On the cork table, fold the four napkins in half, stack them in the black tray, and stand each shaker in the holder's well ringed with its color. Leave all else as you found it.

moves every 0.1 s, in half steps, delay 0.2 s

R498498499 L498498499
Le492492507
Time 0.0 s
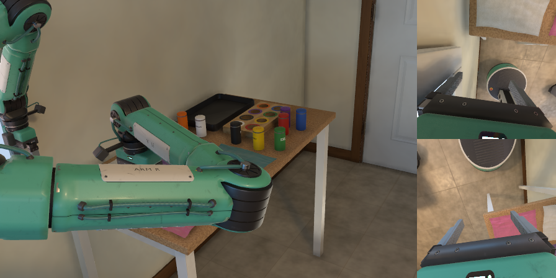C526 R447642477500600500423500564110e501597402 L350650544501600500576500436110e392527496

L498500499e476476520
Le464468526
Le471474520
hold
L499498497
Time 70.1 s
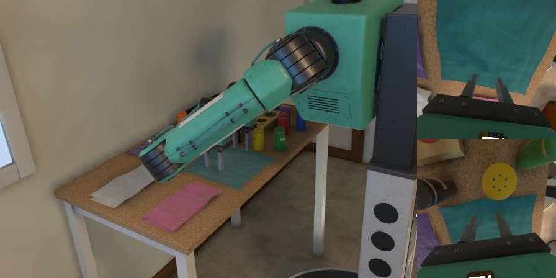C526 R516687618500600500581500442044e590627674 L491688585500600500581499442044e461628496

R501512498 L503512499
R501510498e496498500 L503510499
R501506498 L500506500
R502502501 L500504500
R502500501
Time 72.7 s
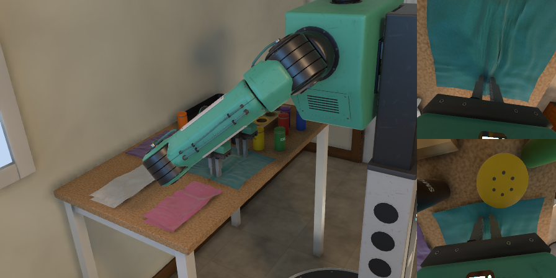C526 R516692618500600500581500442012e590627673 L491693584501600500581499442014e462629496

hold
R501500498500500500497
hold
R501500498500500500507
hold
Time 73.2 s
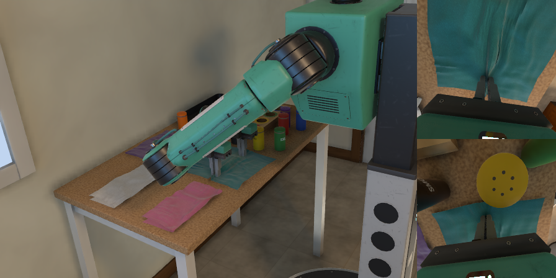C526 R516692618500600500581500442002e590627673 L491693584500600499581499442007e462629497

hold
hold
R501500498499500502495 L503500499501500498495
hold
R501500498500500500500
hold
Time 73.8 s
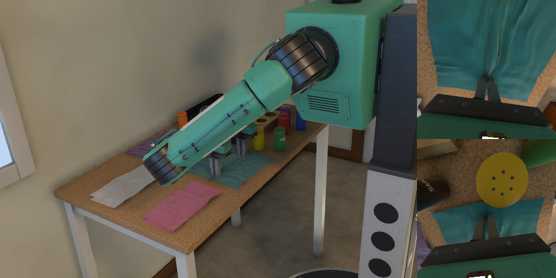C526 R516692618500600500581500442000e590627673 L491693584501600500581499442002e462629496

hold
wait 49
R503492499
R503484497500500500526
R503484499
R501490498500500500540
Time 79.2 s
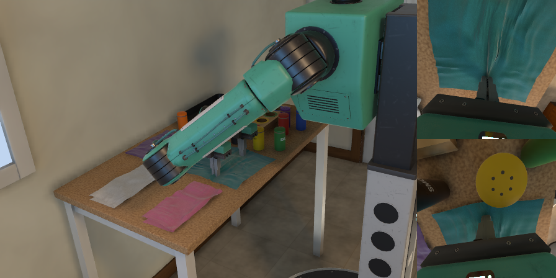C526 R517691618500600500581500442000e590627674 L491693584501600500581499442002e462629496

R501494498500500500527
hold
R503498499
hold
R503502499500502500500
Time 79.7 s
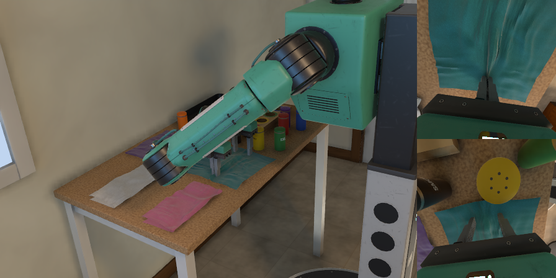C526 R517689618500600500581500442052e590627674 L491693584501600500581499442002e462629496

R503506499500504500500
R501506498500504500500
R501506498
R500508500
R500508500
R501506498
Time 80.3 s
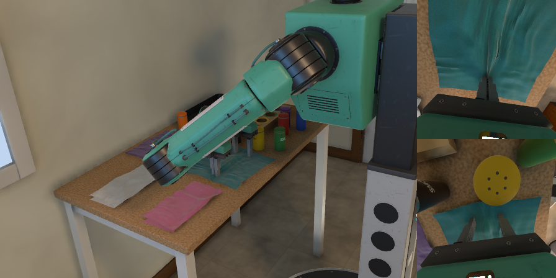C526 R517691618500600500580500440052e590628673 L491693584501600500581499442002e462629496

hold
R503502499
hold
hold
R503502499500500500496
hold
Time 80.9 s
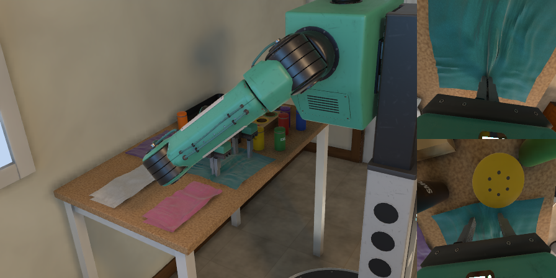C526 R517692618500600500580500440052e590628673 L491693584501600500581499442002e462629496

hold
R501502498500500500497
hold
hold
R503502499500500500497
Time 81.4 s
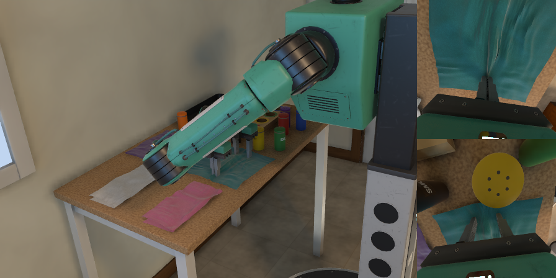C526 R517692618500600500580500440046e590628673 L491693584501600500581499442002e462629496

hold
R503502499500500500495
hold
R502502501500498500495
hold
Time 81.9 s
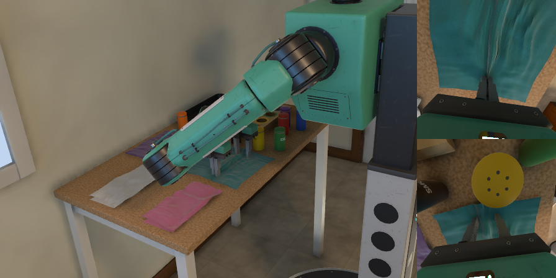C526 R517692618500600500580500440034e590628673 L491693584501600500581499442002e462629496

R503502499500500500496
hold
R503502499500500500495
hold
R501502498500500500495
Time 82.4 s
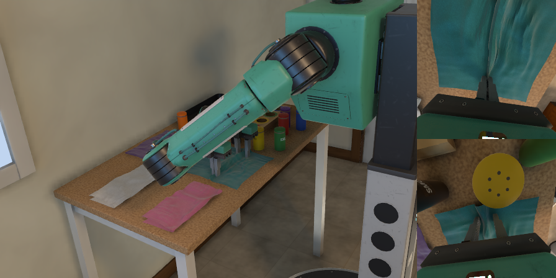C526 R517692618500600500580500440026e590628673 L491693584501600500581499442002e462629496

hold
R502502501500498500495
hold
R503502499500500500491
hold
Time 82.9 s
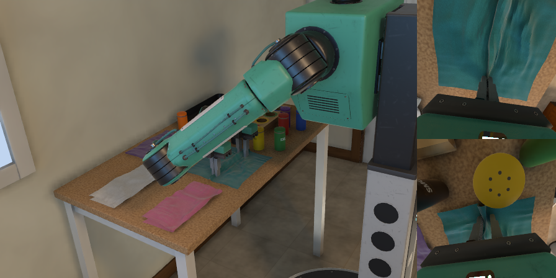C526 R517692618500600500581500441017e590628673 L491693584501600500581499442002e462629496

R503502499500500500495
hold
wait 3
R503502499501498498500
hold
R503502499500500500500
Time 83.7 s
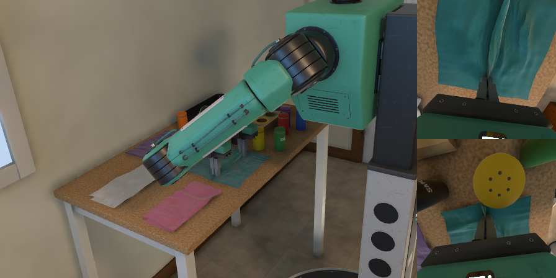C526 R517692618500600500581500442002e590628673 L491693584501600500581499442002e462629496

hold
hold
R502498501 L501498498
R503494499 L501494498
R501488498 L500488500
R500484500 L500482500501500503500
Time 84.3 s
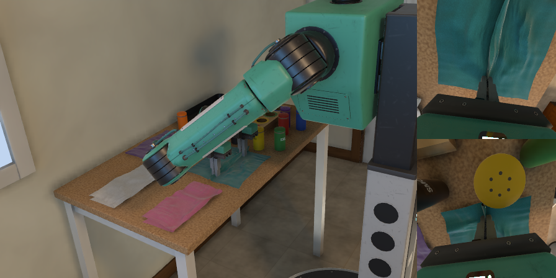C526 R517691618500600500581500441002e590628673 L491692584501600500581499442002e461629496

R500478500 L500478500e491486505
R500474500 L500474500
R499470502 L499470502
R497466503 L497466503
R494462504 L495462502
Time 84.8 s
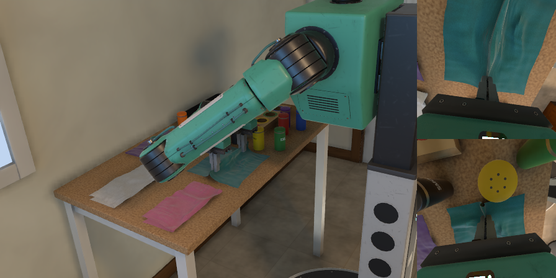C526 R516686618500600500581500441002e590626675 L491686585500600500581500441002e460626497

R494460504 L494462504
R493462506 L490460507
R490464508 L489458510
R483462512 L486456511
R481462513 L481454513
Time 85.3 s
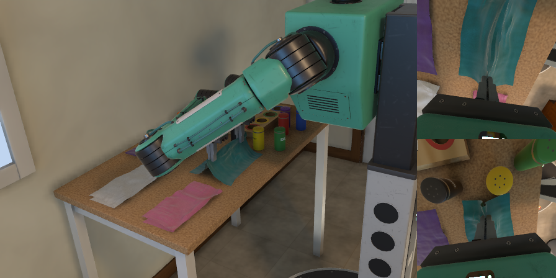C526 R513675620500600500581500441002e587622676 L488675587500600500581500441002e457622499

R477464516 L477456516
R477466516 L477460516
R477470516 L477466516
R478474514 L480470515
R480480515 L480478515
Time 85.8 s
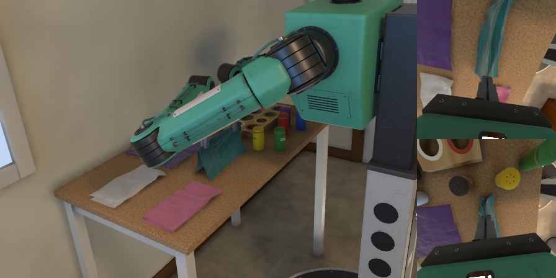C526 R507667625500600500581500441002e584617678 L481665591500600500581500441002e455617502

R480484515 L480484515
R480486515 L478486514
R481488513 L481486513
R486490511 L486490511
R490494507 L490494507
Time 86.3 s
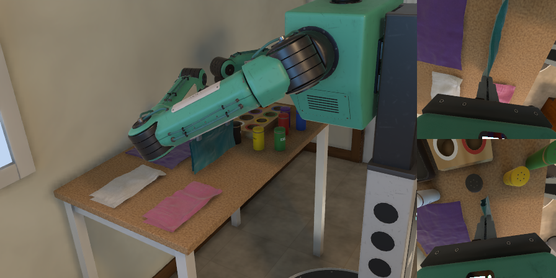C526 R502663628500600500581500441002e580614678 L476661595500600500581500441002e453614505

R497500503501500503500 L497500503501500503500
R501504498502500505500 L503506499503500503500
R506512496504500506500 L506512496505500504500
R509516495505500504500 L507516494504500506500
R510520493505500504500 L508518493504500506500
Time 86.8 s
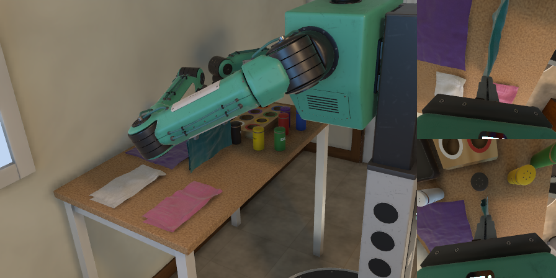C526 R501665629497600502581504441002e581615678 L475663596498600502581503441002e453615505

R510518493504500506500 L510518493505500504500
R510516492504500506500 L510516492504500506500
R513514491506500507500 L514516489506500507500
R517514488506500507500 L517516486506500507500
R520514485506500507500 L522514486506500507500
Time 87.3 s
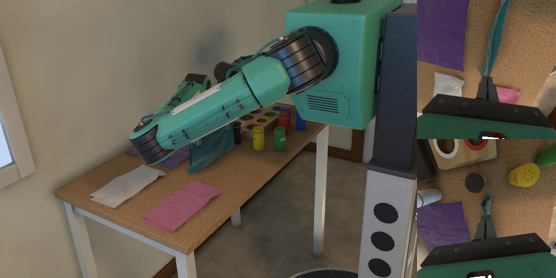C526 R503669627492600506581510442002e584617677 L478667594492600506581509442002e455617502

R523514484505500509500 L524514485505500509500
R523514484507500510500e514506502 L526516481505500509500
R525514483506500507500 L527516479506500507500
R523514482506500507500 L526516481506500507500
R524518480506500507500 L526520481507500508500
